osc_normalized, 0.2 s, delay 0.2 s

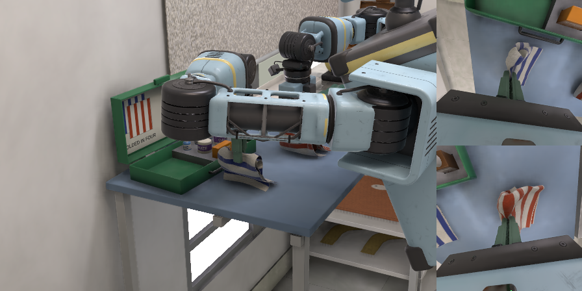R 414 -151 77, -1 -1 -100, -8 -100 1, 3. L 432 113 82, 0 -1 -100, -7 -100 1, 3. Base. Camera -302 1310 668, 51 -78 -37, -84 -54 -4

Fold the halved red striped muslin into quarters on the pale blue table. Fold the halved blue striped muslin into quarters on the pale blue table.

[0.007, 0.114, -0.107, 0.000, 0.000, 0.000, 0.89, 0.011, 0.121, -0.109, 0.000, 0.000, 0.000, 0.91, 0.000, 0.000, 0.000]
